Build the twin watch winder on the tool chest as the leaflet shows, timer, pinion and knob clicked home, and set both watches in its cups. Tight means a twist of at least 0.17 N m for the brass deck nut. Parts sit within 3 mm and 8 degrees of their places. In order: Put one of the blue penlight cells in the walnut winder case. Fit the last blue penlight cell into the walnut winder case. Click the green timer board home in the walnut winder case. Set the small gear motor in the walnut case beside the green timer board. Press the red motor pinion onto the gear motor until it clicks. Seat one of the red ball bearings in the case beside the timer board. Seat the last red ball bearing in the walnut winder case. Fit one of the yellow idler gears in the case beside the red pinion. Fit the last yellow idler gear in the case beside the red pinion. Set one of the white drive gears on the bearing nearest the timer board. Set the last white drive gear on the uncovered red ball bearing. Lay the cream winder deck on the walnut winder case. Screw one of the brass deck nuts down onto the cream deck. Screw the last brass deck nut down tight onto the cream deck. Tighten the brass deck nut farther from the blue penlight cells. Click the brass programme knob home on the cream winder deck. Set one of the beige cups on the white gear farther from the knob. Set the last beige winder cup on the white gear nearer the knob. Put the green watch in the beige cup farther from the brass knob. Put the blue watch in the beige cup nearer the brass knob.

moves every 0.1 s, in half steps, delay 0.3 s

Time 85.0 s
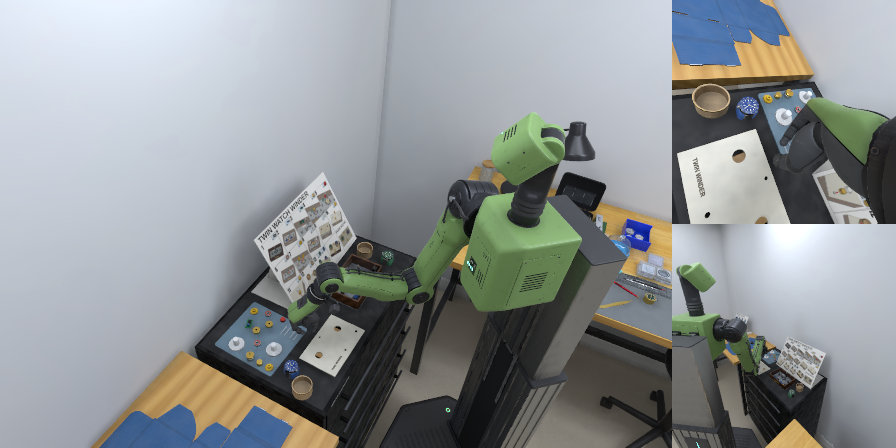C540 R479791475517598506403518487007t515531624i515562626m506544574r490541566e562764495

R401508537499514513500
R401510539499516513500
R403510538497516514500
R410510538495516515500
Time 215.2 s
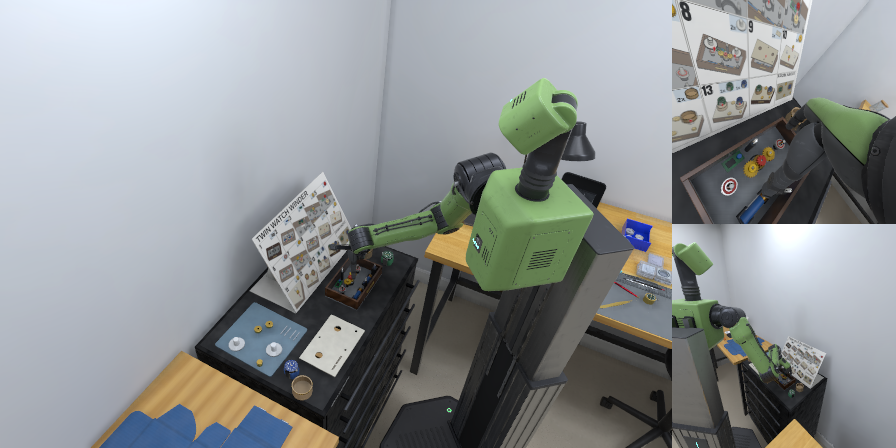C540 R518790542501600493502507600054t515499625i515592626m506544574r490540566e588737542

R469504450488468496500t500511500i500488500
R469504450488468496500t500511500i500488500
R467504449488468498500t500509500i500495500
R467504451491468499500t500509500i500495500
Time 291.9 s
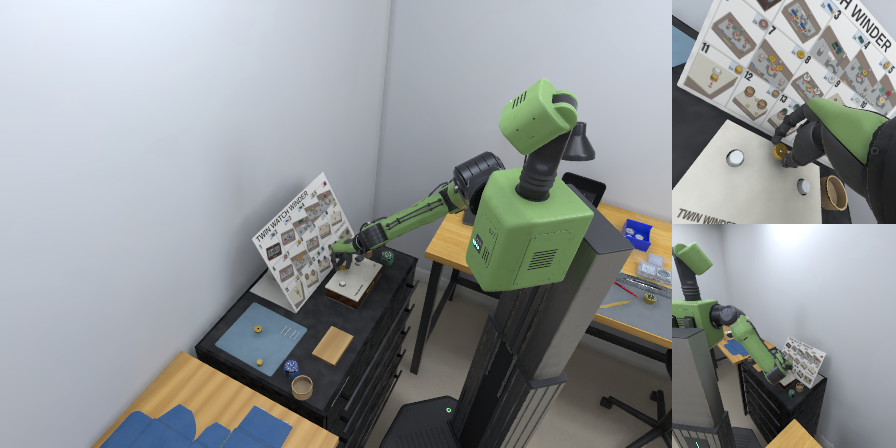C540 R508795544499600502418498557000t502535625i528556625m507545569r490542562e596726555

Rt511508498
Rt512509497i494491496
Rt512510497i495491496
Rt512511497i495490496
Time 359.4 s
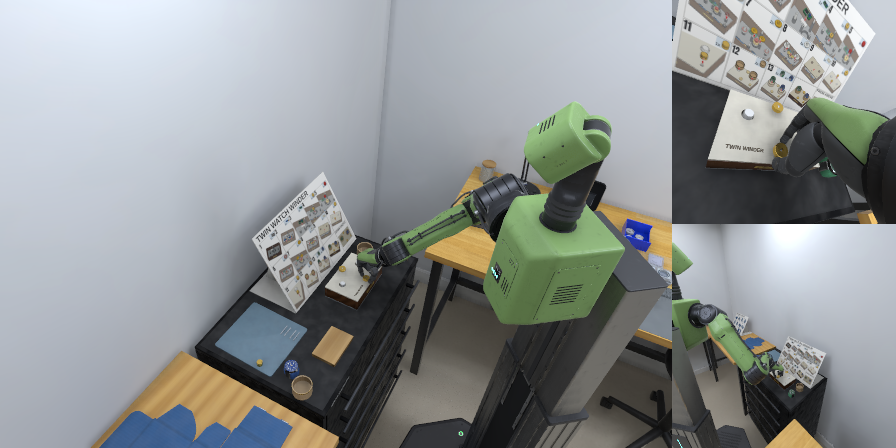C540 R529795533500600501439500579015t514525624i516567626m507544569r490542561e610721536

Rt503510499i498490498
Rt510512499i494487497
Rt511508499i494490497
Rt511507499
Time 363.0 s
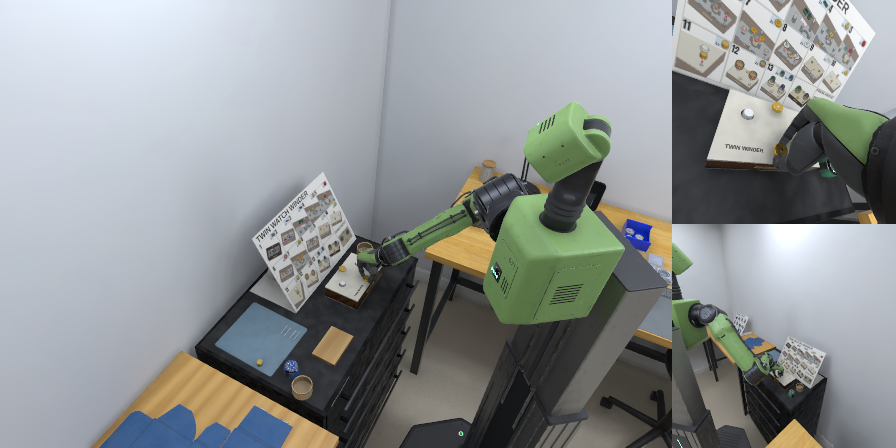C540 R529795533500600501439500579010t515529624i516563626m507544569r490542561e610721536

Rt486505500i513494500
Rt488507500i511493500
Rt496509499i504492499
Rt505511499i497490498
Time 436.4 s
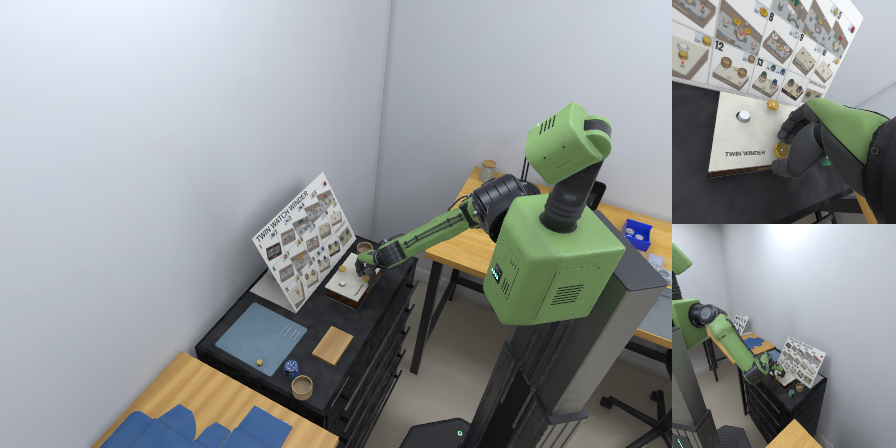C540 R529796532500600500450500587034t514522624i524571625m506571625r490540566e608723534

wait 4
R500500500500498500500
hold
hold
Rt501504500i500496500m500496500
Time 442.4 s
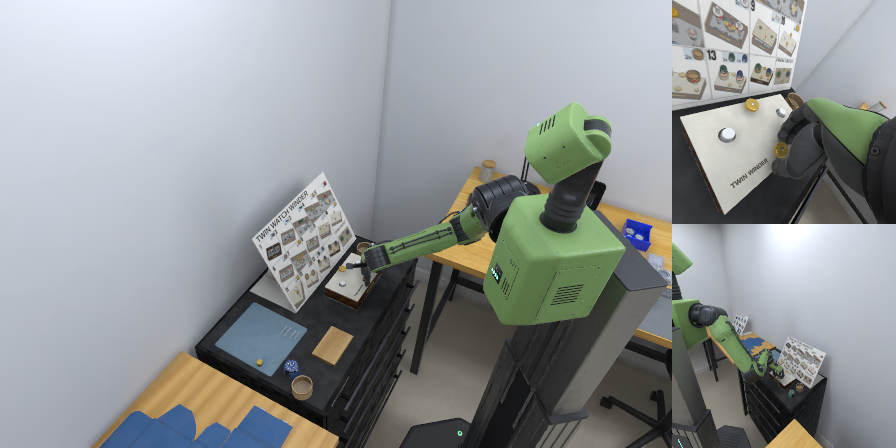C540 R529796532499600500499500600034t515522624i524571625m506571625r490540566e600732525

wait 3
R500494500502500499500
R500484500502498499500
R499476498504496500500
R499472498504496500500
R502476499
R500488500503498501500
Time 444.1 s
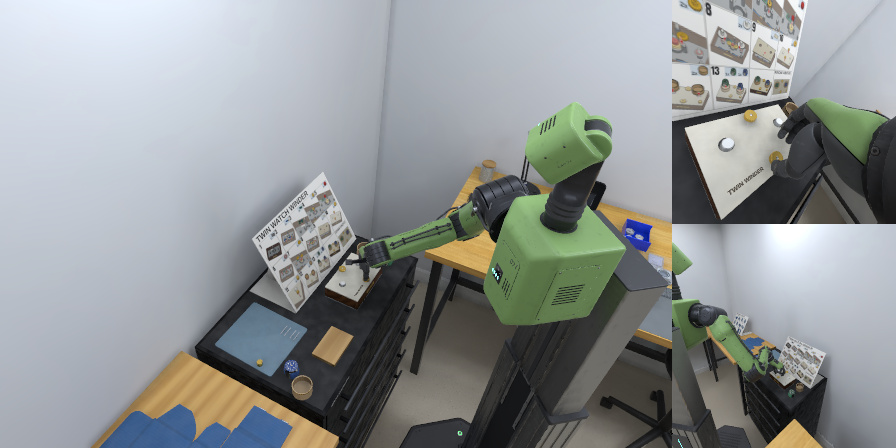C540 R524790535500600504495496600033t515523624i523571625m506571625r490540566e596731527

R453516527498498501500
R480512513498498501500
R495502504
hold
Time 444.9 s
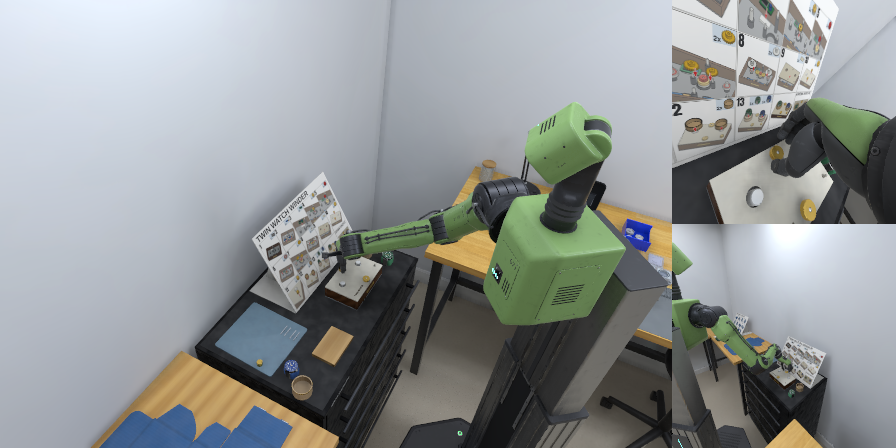C540 R508792543500600503491497600033t515522624i524571625m506571625r490540566e584732525

R500516500498500501500
R500520500
R500516500498500501500
R502510499
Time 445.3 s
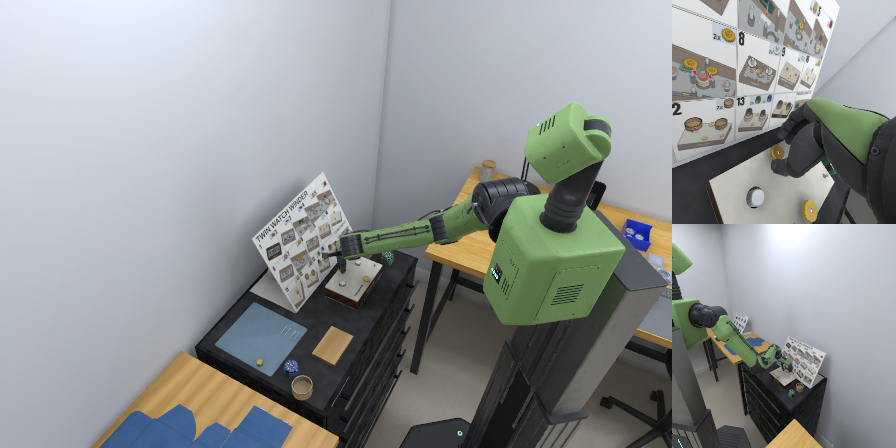C540 R508793544500600503491497600033t515522624i524571625m506571625r490540566e584732524

hold
hold
hold
Rt500506500i500496500m500495500
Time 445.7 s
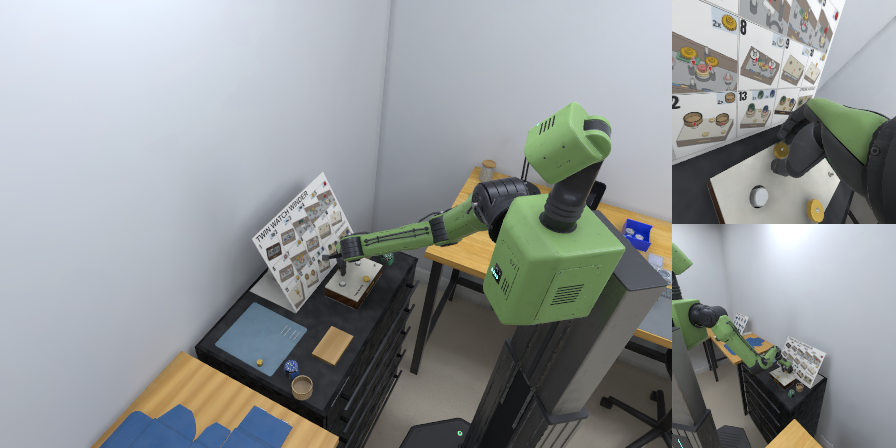C540 R509796544500600502491498600033t515522624i524571625m506571625r490540566e584733523

hold
Ri500496500m500495500
Rt500505500i500496500m500495500
Rt500504500i500496500m500495500
Rt500504500i500496500m500495500
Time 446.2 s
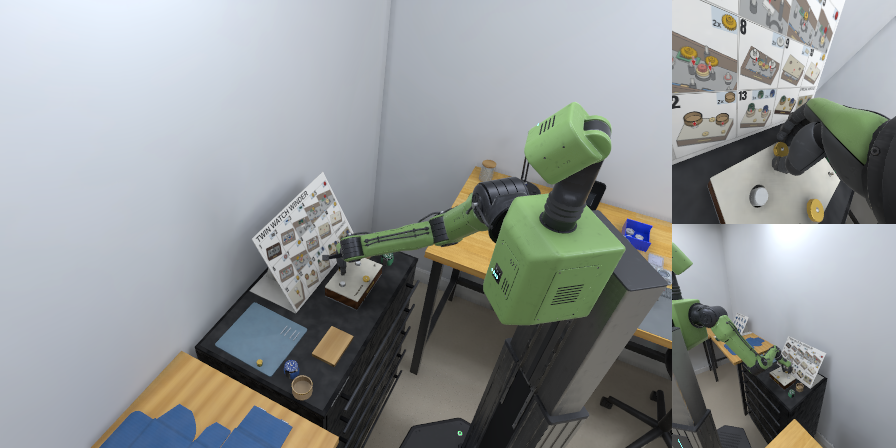C540 R509796544500600502491498600024t515528624i524567625m506566625r490540566e584733523

Rt500499500i500496500m500500499
Ri500496500m500501499
Rt501513497i499496499m500494498r500500499
Rt502524492i498492497m500488496r500500497
Rt502524492i498491496
R500500500i498490496m499488495r500500497
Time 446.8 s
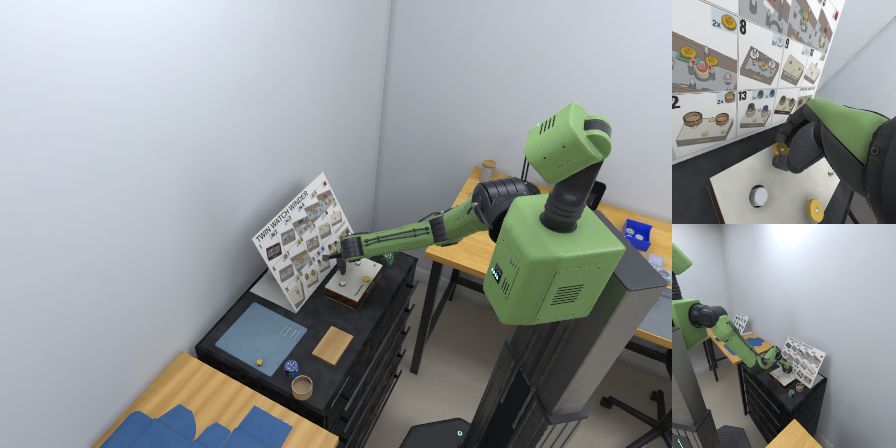C540 R509796544500600502491498600020t515528625i524563626m506564625r490540566e584733523

Rt501522492r500500497
Rr500500497
Rr500500497
hold
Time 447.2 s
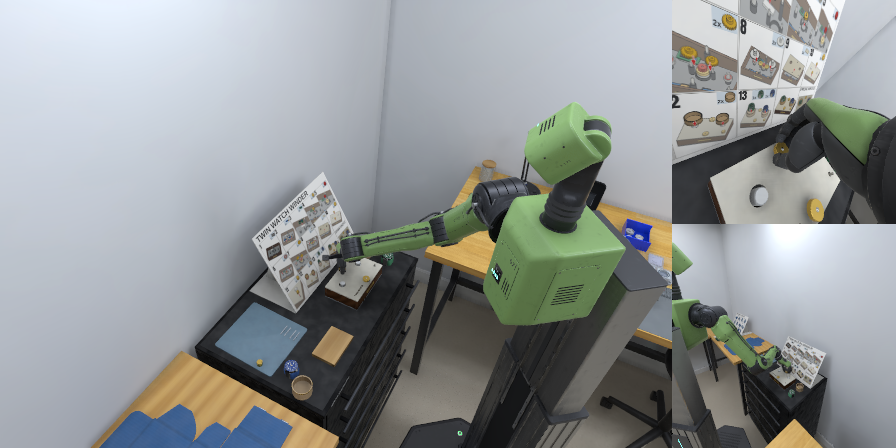C540 R508796544500600502491498600016t516531624i523562625m506562625r490540563e584733523

Rr500501497
hold
hold
R500500500500510500500t501522492i499491497r500501498
R500500500500520500500
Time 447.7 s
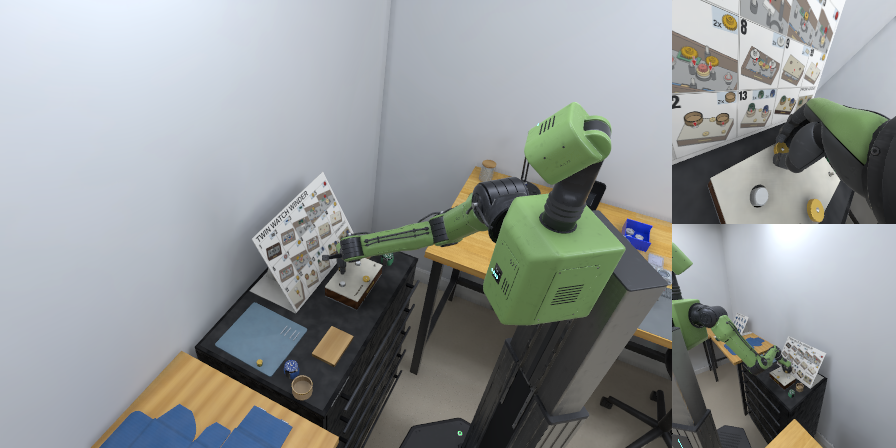C540 R508796544500600502491498600015t516531624i523562625m506562625r490541559e584733523

R500500500500524500500
R501500502500524500500
R501498502500526500500t503523491i498491497m500487494r500501500
R503498501500526500500t505527490i498490497m500485494
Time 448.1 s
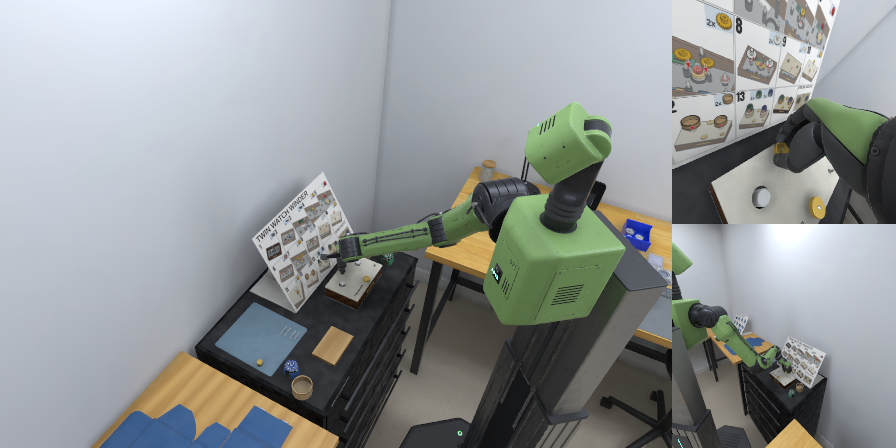C540 R508796544500600501498499600015t515531624i524562625m506562625r490542556e582733522

R502500499500522500500t506530488i498489496m499484493
R502500499500520500500t507531487i498488496m499483492
R502498499500520500500i498489496
R503498501500520500500
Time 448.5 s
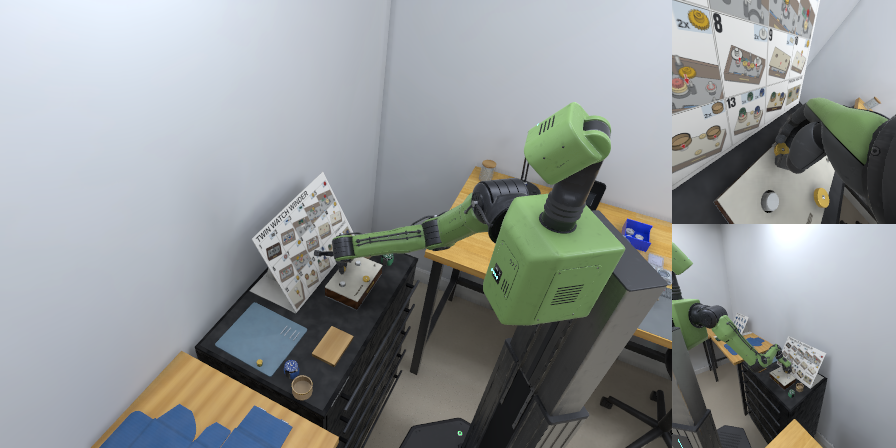C540 R508796544500600501516499599015t512531624i524560624m506562625r490543556e578734520

R503500501502520499500
R502500499502520499500
R502500499502520499500t509531487
R502500499502520499500
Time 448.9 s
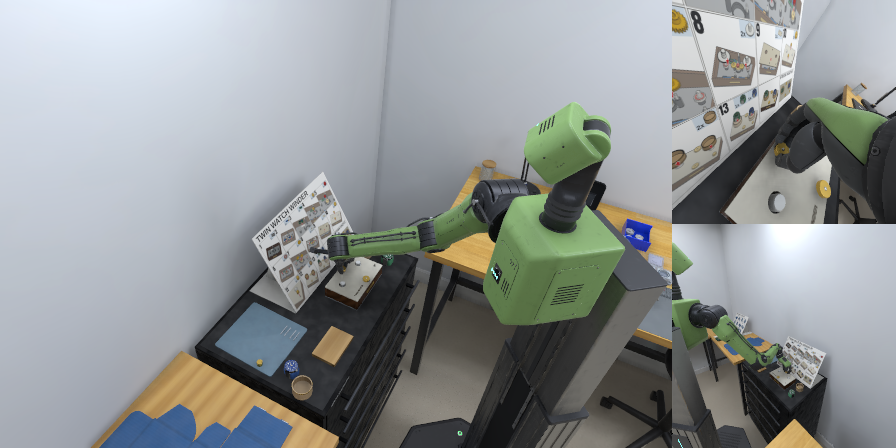C540 R508796544500600501532499595015t511531624i524560624m507563625r490543556e573734518

hold
Rt511531487m498482491
R504500498500502500500
hold
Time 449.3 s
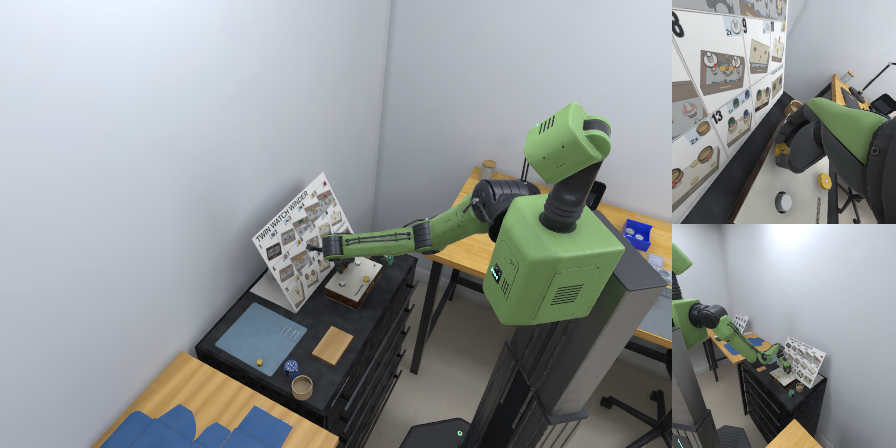C540 R508796544500600501544499590015t511532624i524560624m507563625r490543556e570734516

Rt508524491i498492497m500487494
Rt502508498i499497499m501496499
Rt499499500i499500500m501502501
Rt499498500i500501500m500503500
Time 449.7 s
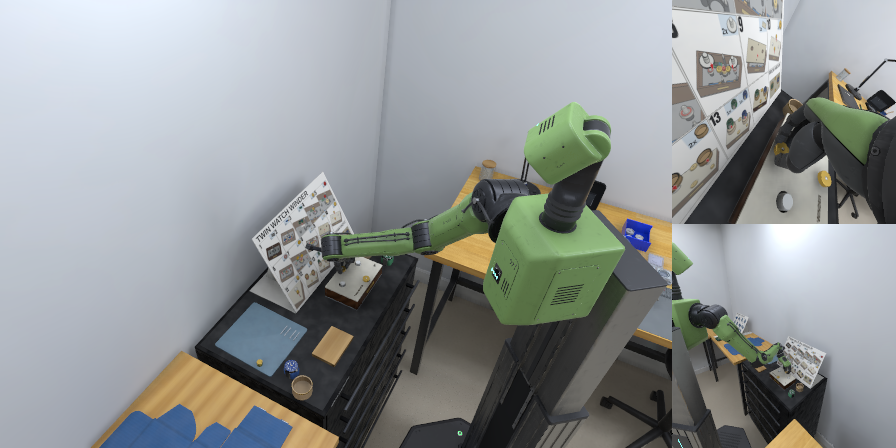C540 R508796544500600502545499589014t513532624i524560625m505562625r490543556e570734516

R500500500t500497500i500502500m500504500
Rt500497500i500504500m500504500
Rt501492500i500510500m500507500r500498504
Rt502494500i499507500r500497506
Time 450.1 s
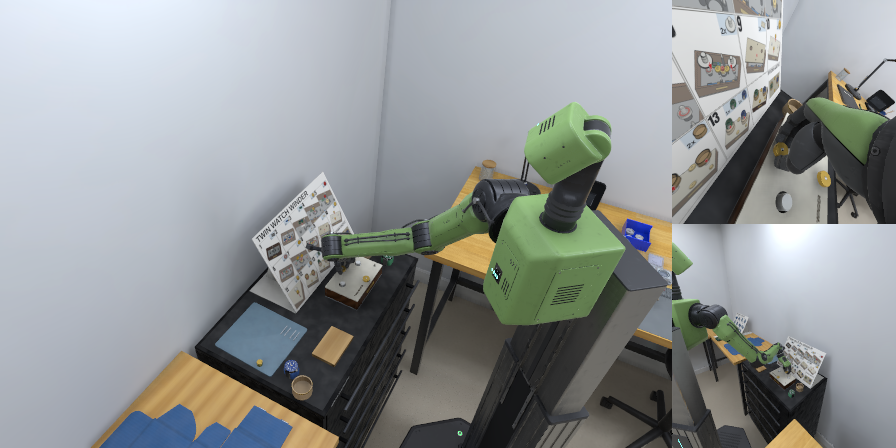C540 R509796544500600502545498589019t512529625i524562625m506564625r490543556e570734516

Rr500497507
Rm501501500r500499506
Rt501500500
hold
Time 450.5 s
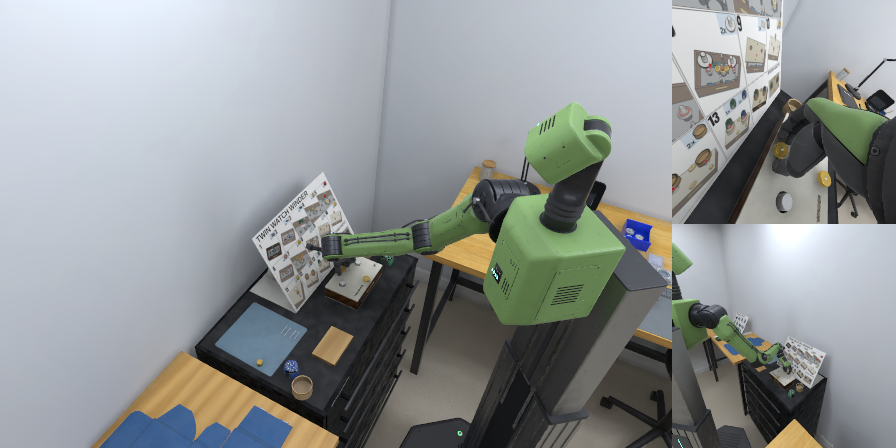C540 R508796544500600502546498589034t514522625i524571625m506571625r490541561e570734516

hold
R500498500500490500500r500500501
R500498500500478500500i500501500
R502500499498474501500
R502500499498474501500
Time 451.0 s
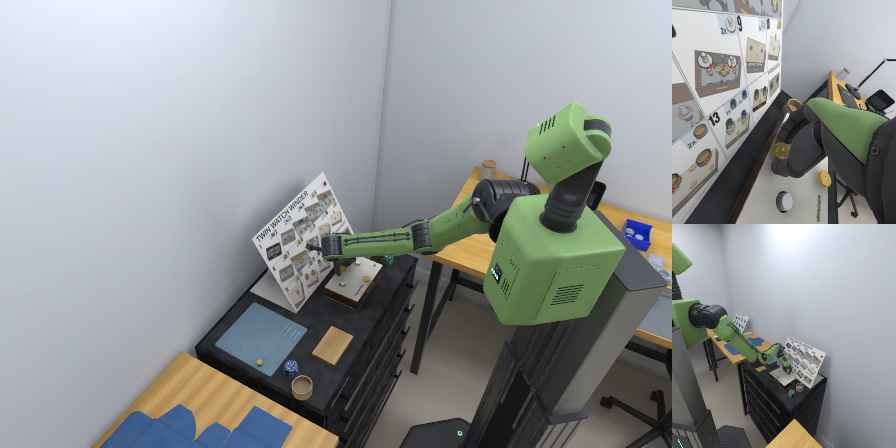C540 R508796544500600502546499589034t515522625i524571625m507572625r490540565e570734516

R500500500500474500500
R498500501500476500500
R499500498500478500500
R499500498500478500500
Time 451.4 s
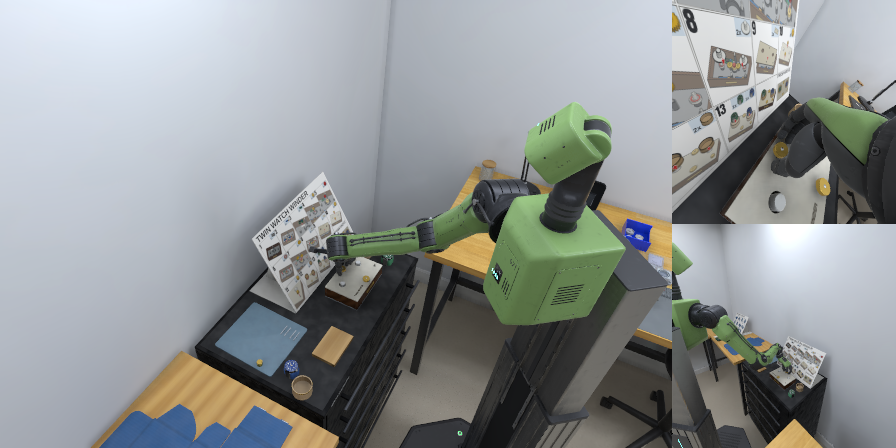C540 R509796544500600501530499596035t515522625i524572625m507572625r490540566e574734518

R499500498500478500500
R500500500500478500500
R500500500500478500500
R502500499500480500500
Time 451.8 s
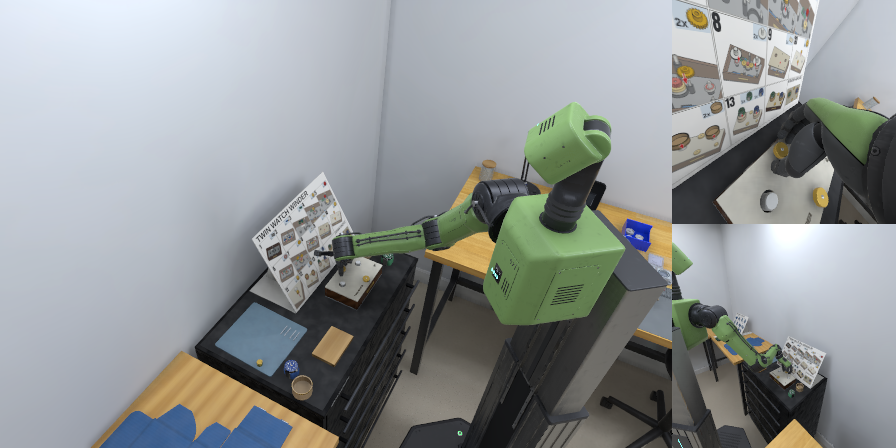C540 R508796544500600501510499599035t515522625i524572625m507572625r490540566e580734521

R499500498500488500500
hold
hold
hold
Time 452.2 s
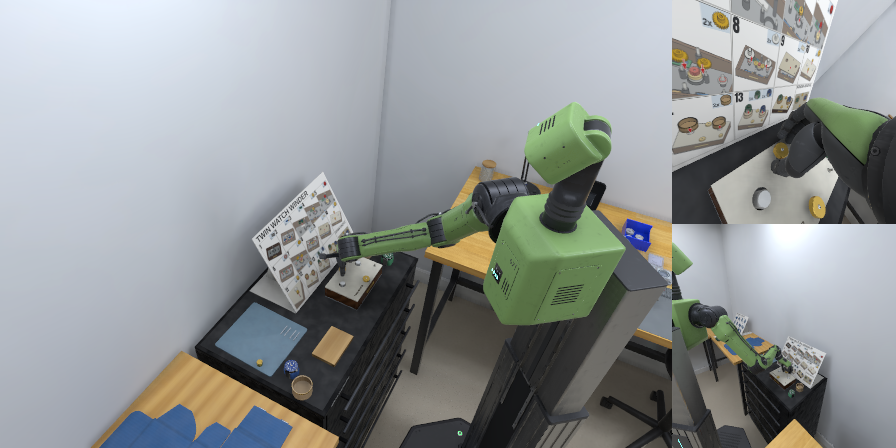C540 R508796544500600501497499600035t515522625i524572625m507572625r490540566e583733523

Rt500505500i500497500m500496500
Rt500506500i500496500m500495500
Rm500495500
Rt500505500i500496500m500495500
Rt500505500i500496500m500495500
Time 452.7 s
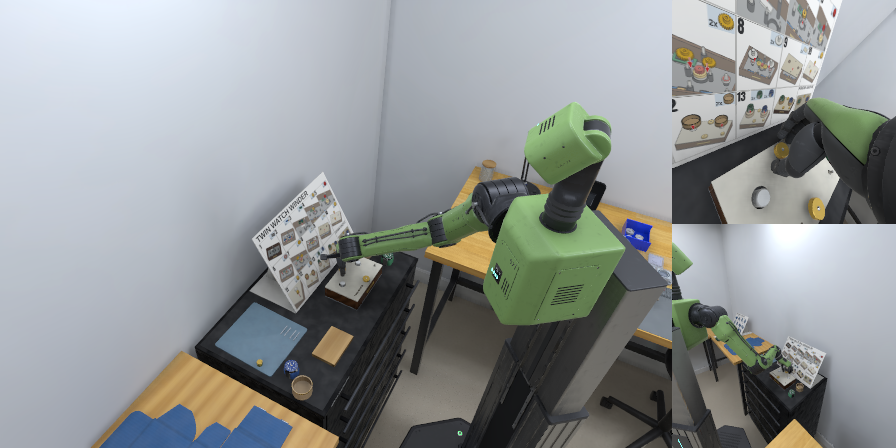C540 R508796544500600501495499600033t515523625i524571625m507571625r490540566e583733523

Rm500495500
Rt500499500i500496501m500499500
Ri500496500
Ri500495500
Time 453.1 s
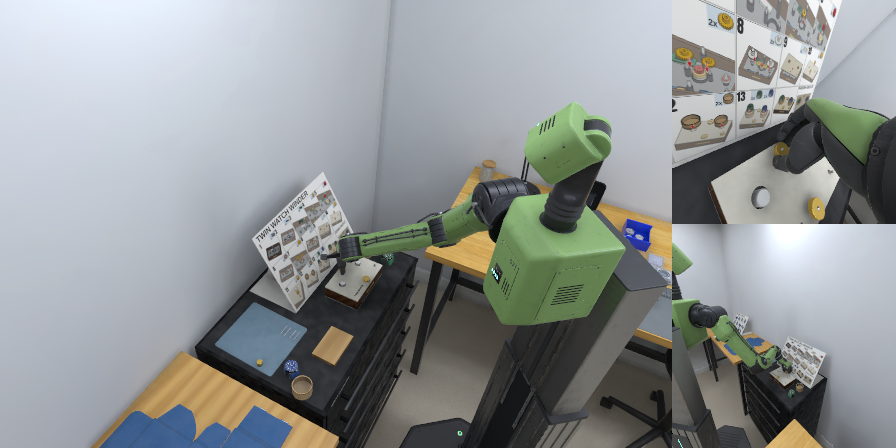C540 R508796544500600501495499600021t515529625i524566625m507564625r490540566e583733523

Rt501507499i500497499m499496499
Rt502518495i499492498m499491497r500500498
Rt502524492i498489496m499488495r500500497
hold
Rt502522492i498489496r500500497
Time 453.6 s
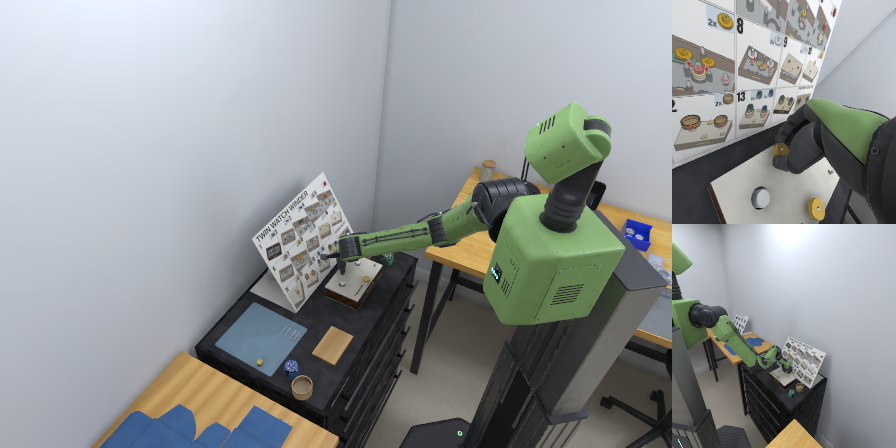C540 R508796544500600501495499600017t515530625i524561625m506563626r490540566e583733523

Rr500500497
Rm500489495
Rr500500497
hold
Rr500501497
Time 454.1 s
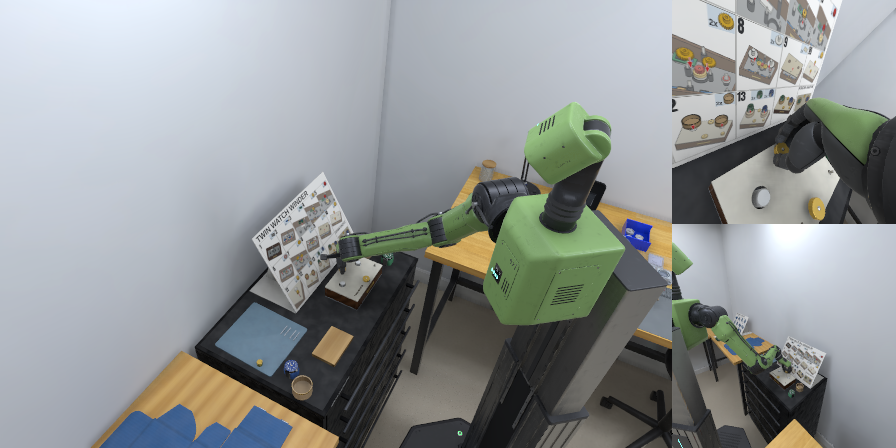C540 R508796544500600501495499600015t515531624i524561625m506562625r490540561e583733523

hold
hold
Rr500501498
hold
hold
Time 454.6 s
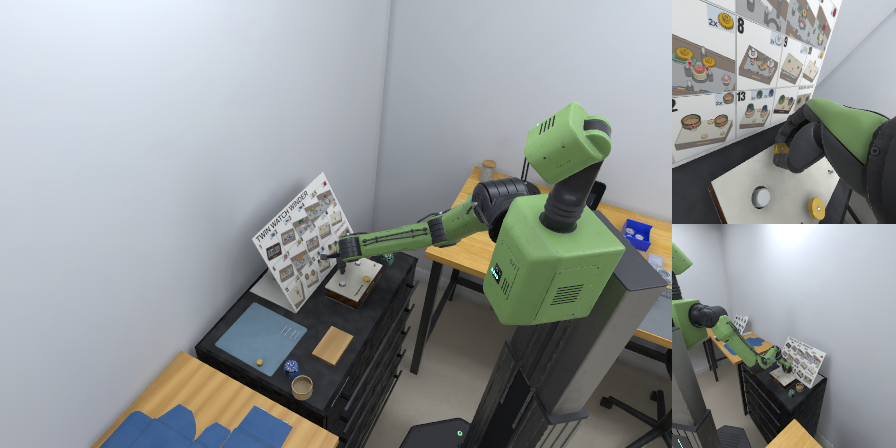C540 R508796544500600501495499600015t515531624i524561625m506562625r490541558e583733523

R503498501r500501499
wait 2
R501498502500508500500t502527490i497487495m499487494
R501498502500518500500t502529488i497486495m499485494
R503498501500522500500t503531487i497485494m499485493
R503498501500522500500
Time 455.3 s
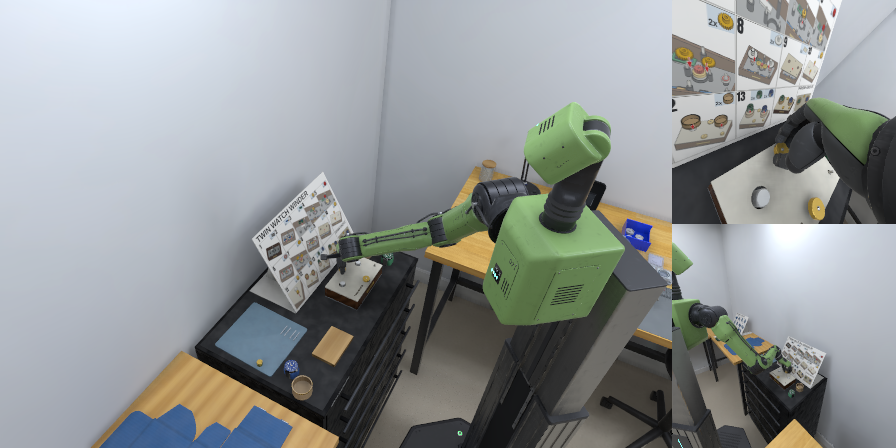C540 R508796544500600501497499600015t515531624i524560625m506562625r490543555e583733523

R503498501500522500500
R504498500500522500500
R504498500500520500500
R504498498500520500500
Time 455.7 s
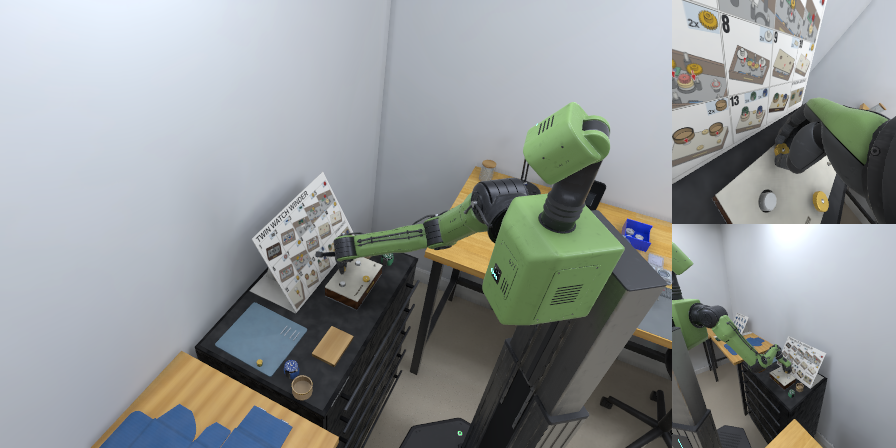C540 R508796544500600501510499599015t512531624i524559625m505562625r490543555e580734521

R504498498500520500500t509531487i497487495
R504498500500518500500
R504498500502518499500
R504498498502518499500
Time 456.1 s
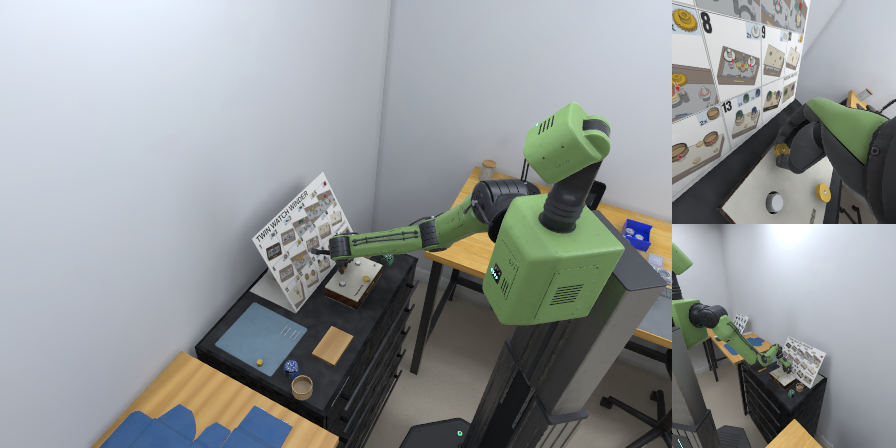C540 R508796544500600501526499596014t510531624i524559625m505562625r490543555e575734519

R504498498501518497500
R504500498500518500500t511531487m500484492
R504498498500512500500
hold
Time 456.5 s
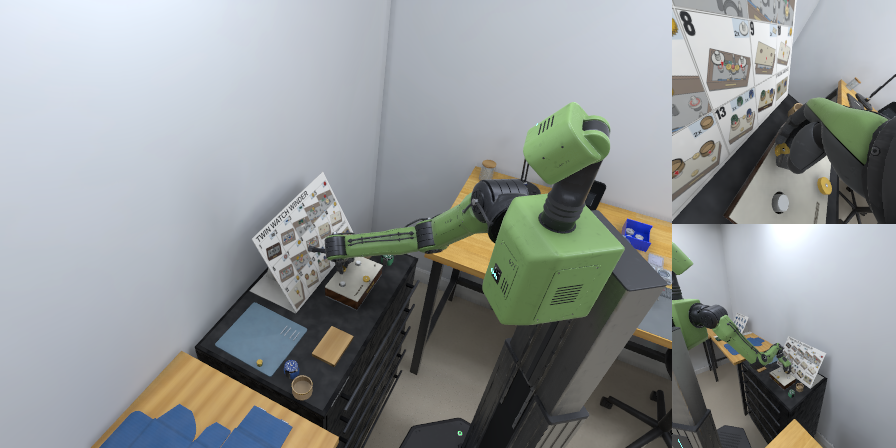C540 R508796544500600501538499593014t510532624i523559625m505563625r490543555e572734517

hold
R502498499500500500500
Rt512531487m499483492
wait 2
Rt509527490i498489496m500485493
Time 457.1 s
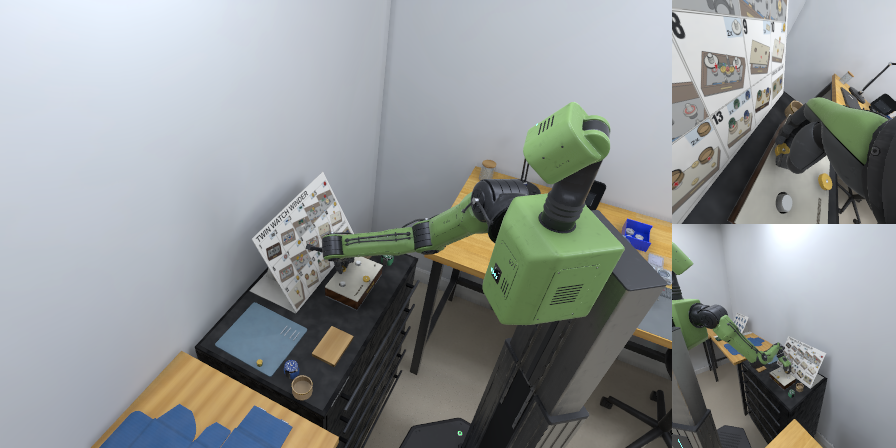C540 R508796544500600501542499591014t511532624i523559625m506563625r490543555e571734516

Rt503512497i499496499m500494498
Rt499500500i500501500m500501500
Rt499498500i500502500m500502500
Rt500497500i500503500m500503500
Rt500497500i500504500m500504500
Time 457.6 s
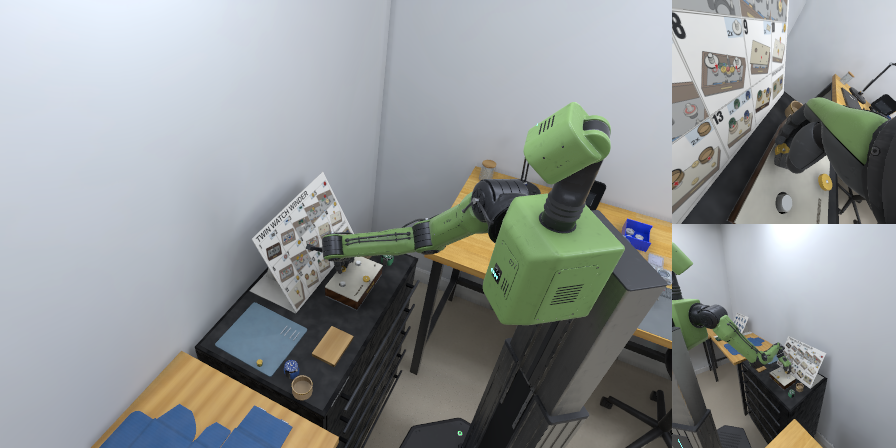C540 R508796544500600501542499591015t513531624i524559625m506563626r490543555e571734516

Rt502492500i500510500m500507500r500499504
Rt502494500m500505500r500497506
Rr500498508
hold
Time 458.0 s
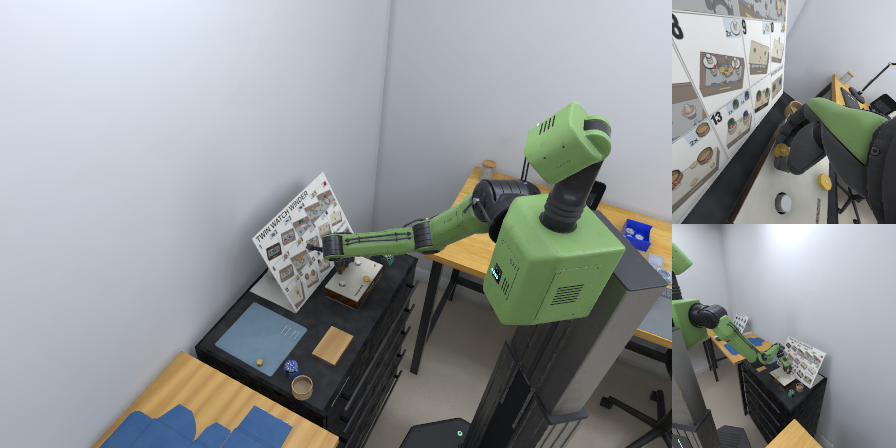C540 R508796544500600501542499591023t512527625i524563625m506568626r490543555e571734516

Rt501500500r500500504
Rr500500503
hold
hold
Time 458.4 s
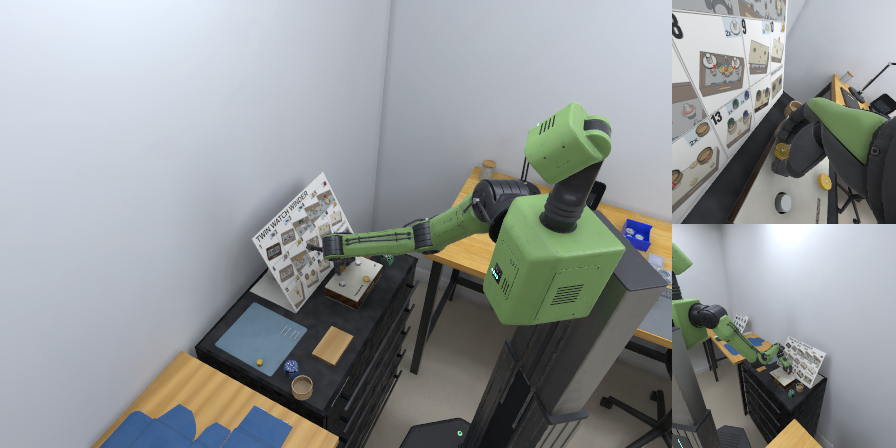C540 R508796544500600501542499591034t514522625i524571625m506572626r490540564e571734516

R502500499500490500500
R504500498500478500500
R504500498500472500500
R500500500500470500500
R500500500500472500500
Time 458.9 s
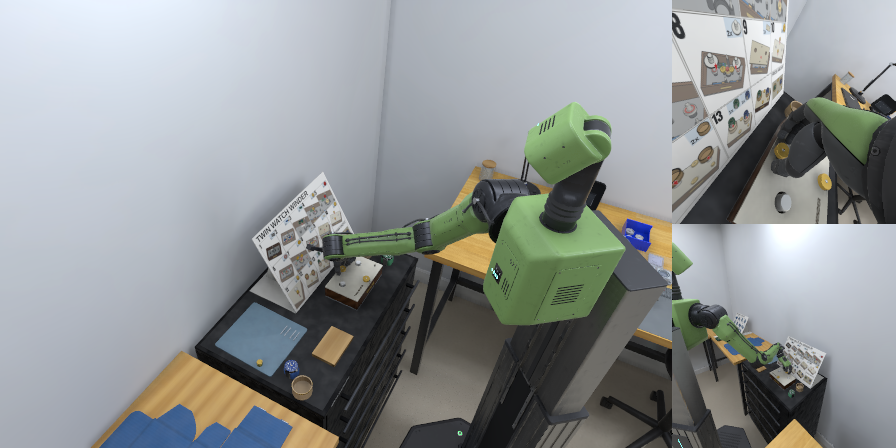C540 R508796544500600501540499592035t515522625i524571625m506572626r490540566e571734517

R499500498500474500500
R499500498500476500500
R500500500500476500500
R500500500500476500500
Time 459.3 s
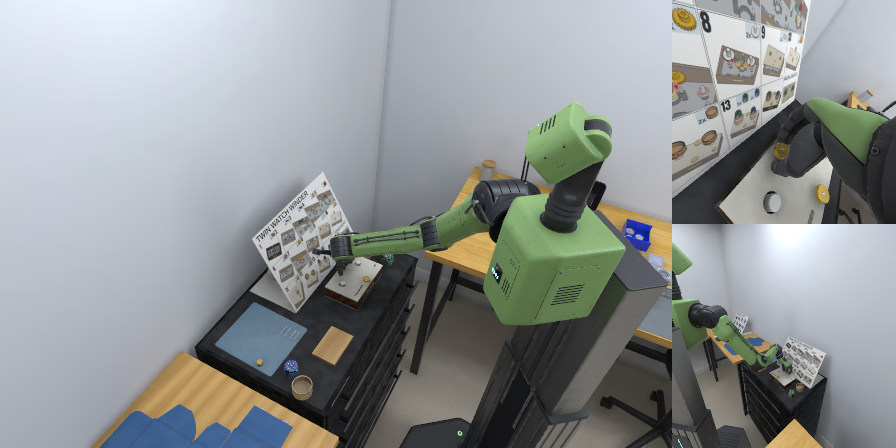C540 R509796544500600501519499598035t515522625i524571625m506572626r490540566e577734520

R500500500500478500500
R499500498500486500500
hold
hold
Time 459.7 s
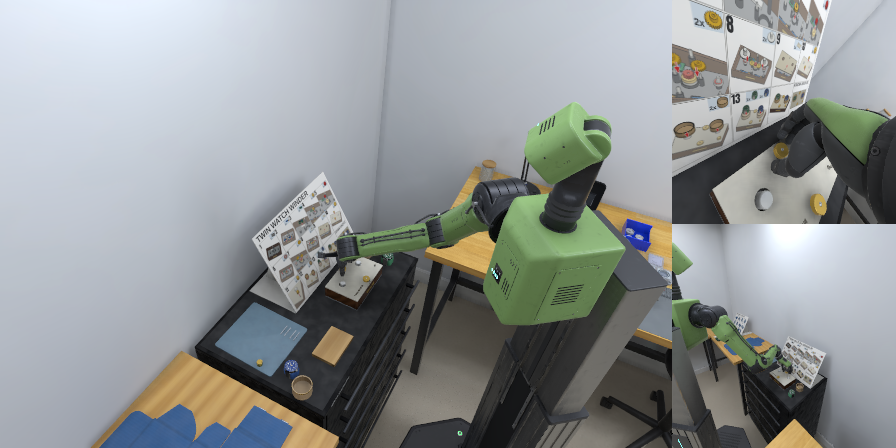C540 R509796544500600501501499600035t515522625i524571625m506572626r490540566e582734522

hold
Rt500506500i500496501m500494500
hold
Rt500506500i500495500m500494500
Rt500505500i500493500m500494500
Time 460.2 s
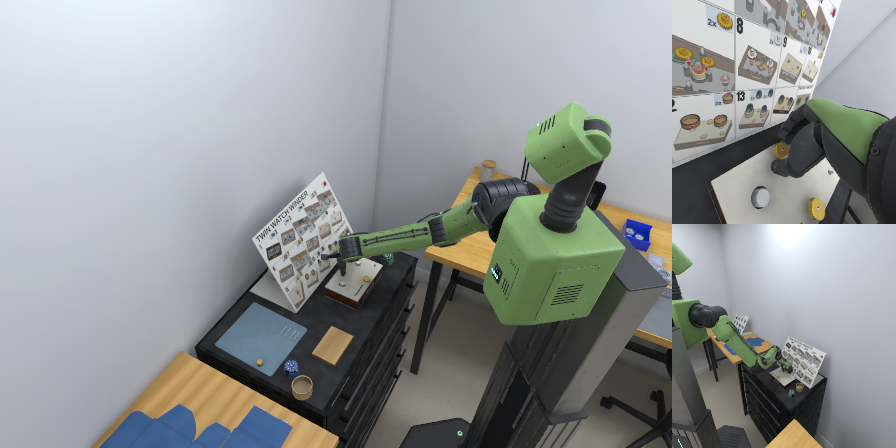C540 R508796544500600501495499600035t515522625i524571625m506572626r490540566e583733523

Rt500505500i500493500m500494500
Rt500505500i500494500m500494500
Rt500501499i500497499m500498499
Rt501513496i499493497m500493496r500500499
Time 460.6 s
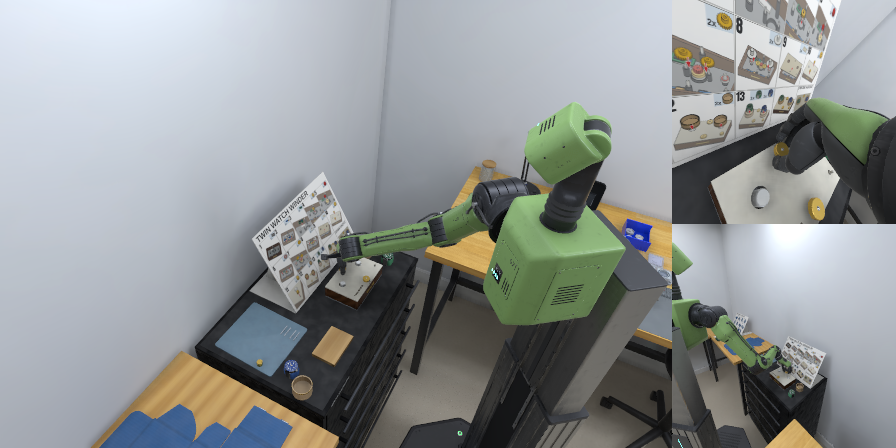C540 R509796544500600501495499600021t515528625i524565626m506565626r490540566e583733523

Rt502524491i498488495m500488493r500500497
Rt504532487i497484494m499484492
Ri497486495r500500497
Ri497486495r500500497
hold
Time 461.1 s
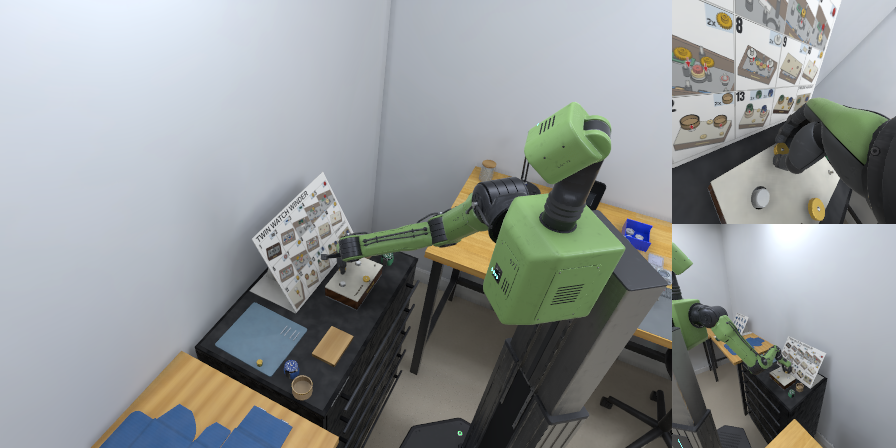C540 R509796544500600501495499600015t515531624i524560625m506562625r490540564e583733523

Rr500500497
hold
Rt503530487r500501497
hold
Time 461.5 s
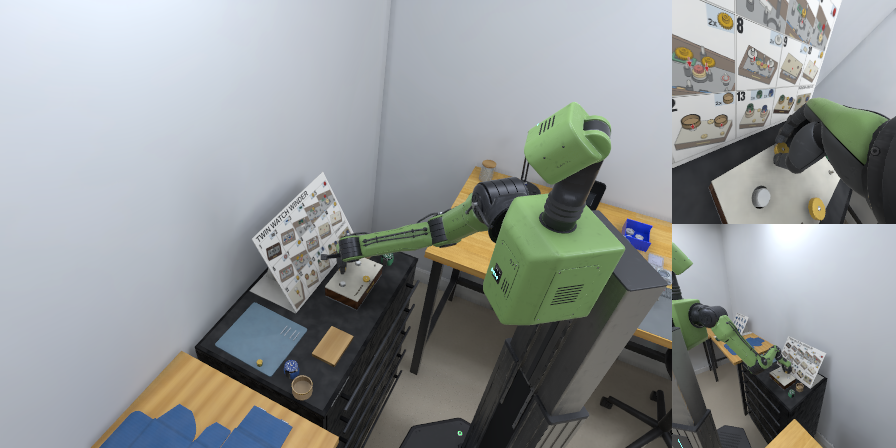C540 R508796544500600501495499600014t515532624i524560625m505562625r490540560e583733523

hold
R500498500500510500500r500501498
R501498502500518500500
R501498502500520500500
R502498499500522500500
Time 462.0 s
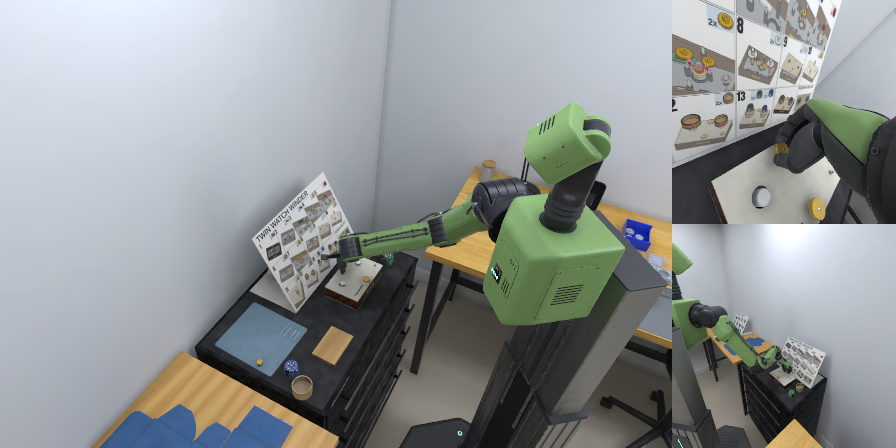C540 R508796544500600501495499600014t515532624i524560625m505562625r490541558e583733523

R503498501500522500500
R503498501500522500500
R504498498500520500500
R504498498500518500500t508530488r500501500
